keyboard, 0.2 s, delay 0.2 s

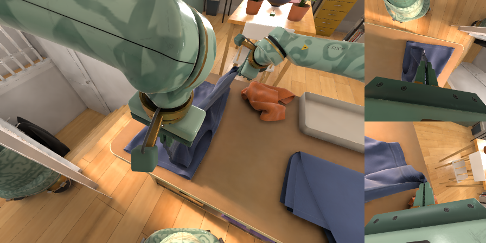R 237 332 516, -2 74 67, 42 -60 68, 2. L -33 274 160, -9 99 11, -89 -13 44, 4. Base. Head 0 53. Camera 462, 0 80 61, 100 0 0

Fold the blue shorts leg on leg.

R> d9 r1 s6 l1 x2 L> d13 r5 s6 z2
